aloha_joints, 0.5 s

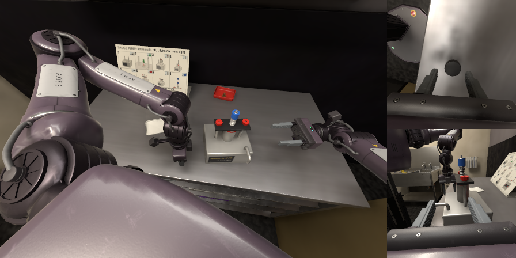R joints 78 30 -108 53 -2 98 -118, 529 -73 182, -55 83 -3, 83 55 0, 64. L joints 107 60 -127 137 -69 -10 -72, 309 221 55, 0 0 -100, 81 58 0, 54. Torso joints 767. Base. Camera 119 40 609, 50 32 -81, 53 -85 0
[1.869, 1.044, -2.209, 2.383, -1.197, -0.171, -1.263, 0.49, 1.364, 0.518, -1.889, 0.921, -0.029, 1.717, -2.059, 0.58, 0.767, 0.000, 0.000, 0.000]

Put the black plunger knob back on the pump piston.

[1.767, 1.051, -2.179, 2.336, -1.177, -0.230, -1.321, 0.49, 1.365, 0.518, -1.889, 0.922, -0.030, 1.717, -2.059, 0.58, 0.767, 0.000, 0.000, 0.000]
